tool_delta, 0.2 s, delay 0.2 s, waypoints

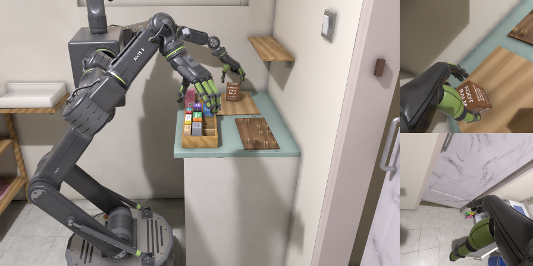R -5 365 905, 0 100 -1, 87 0 -49, 96, tips 15 -12 123, 21 106 124, 4 106 125, -13 107 122, -28 104 102. L 170 587 1772, 0 100 0, -99 0 16, 79, tips 15 1 125, 24 -94 125, 6 -94 125, -10 -40 66, -22 -39 59. Base. Camera 708, 0 45 89, 100 0 0

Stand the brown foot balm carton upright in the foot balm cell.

R499500500500500499500t500500500 L484494504500499500499t500500500i500500501m500499500r500500500l501501500 B500500500
